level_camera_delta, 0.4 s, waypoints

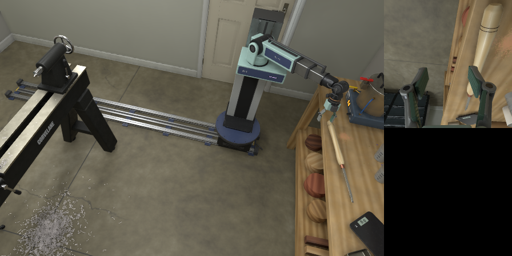R 897 1252 1109, -2 97 -22, 100 1 -8, 67. Base. Camera 1381, 4 78 63, 100 -5 0

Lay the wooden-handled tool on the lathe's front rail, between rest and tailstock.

R584543517500500499500
